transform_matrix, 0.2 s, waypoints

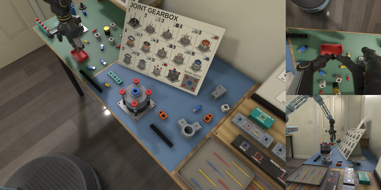R 699 165 69, 1 10 -100, 18 98 10, 16, tips 0 -21 175, 30 95 176, 0 18 177, -30 106 171. Camera 333 -525 746, 41 31 -86, 58 -81 -2
matrix: -0.983 0.184 0.013 0.699 0.184 0.978 0.097 0.165 0.005 0.098 -0.995 0.069; gripper: 0.016; thumb: 0.000 -0.021 0.175; index: 0.030 0.095 0.176; middle: 0.000 0.018 0.177; ring: -0.030 0.106 0.171

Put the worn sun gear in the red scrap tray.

matrix: -0.983 0.182 0.017 0.698 0.183 0.978 0.099 0.164 0.002 0.101 -0.995 0.063; gripper: 0.001; thumb: 0.000 -0.015 0.173; index: 0.030 0.095 0.177; middle: 0.000 0.007 0.174; ring: -0.030 0.106 0.172
